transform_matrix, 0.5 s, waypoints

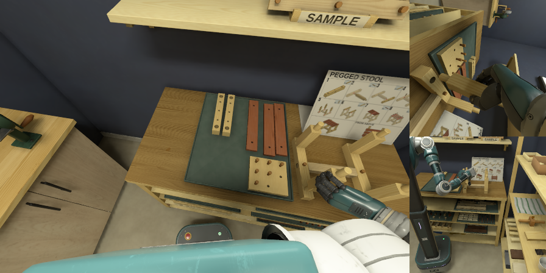R 239 -425 1038, 83 -19 -53, 22 98 -1, 32, tips 16 23 124, 20 70 125, 4 69 125, -12 68 122, -28 67 109. Base. Head -4 59. Camera 116 -9 1584, 52 -3 -86, -7 -100 0
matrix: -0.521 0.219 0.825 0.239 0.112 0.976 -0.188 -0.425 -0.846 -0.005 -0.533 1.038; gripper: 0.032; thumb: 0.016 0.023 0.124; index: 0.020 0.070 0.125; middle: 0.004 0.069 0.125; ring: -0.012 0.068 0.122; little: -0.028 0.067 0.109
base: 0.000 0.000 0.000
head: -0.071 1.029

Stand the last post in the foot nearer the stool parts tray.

matrix: -0.487 0.222 0.845 0.233 0.104 0.975 -0.197 -0.431 -0.867 -0.008 -0.497 1.031; gripper: 0.017; thumb: 0.014 0.061 0.109; index: 0.020 0.048 0.118; middle: 0.005 0.058 0.122; ring: -0.012 0.062 0.120; little: -0.028 0.065 0.109
